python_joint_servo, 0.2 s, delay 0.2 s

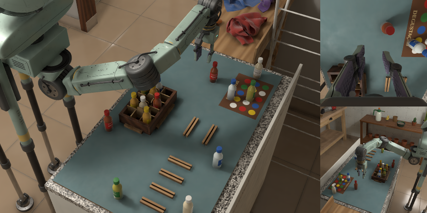R joints -5 112 -84 74 110 -102 -7, 627 410 165, -2 0 -100, 100 0 -2, 36. Torso joints 614. Base. Camera 1096 -781 1273, -33 58 -74, 87 49 0
arm.servo_j([-0.095, 1.947, -1.464, 1.297, 1.927, -1.772, -0.121])
arm.gripper.move(0.036)
torso.move(0.614)
base.move(0.000, 0.000, 0.000)

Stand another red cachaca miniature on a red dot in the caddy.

arm.servo_j([-0.255, 1.896, -1.522, 1.037, 1.836, -1.773, -0.242])
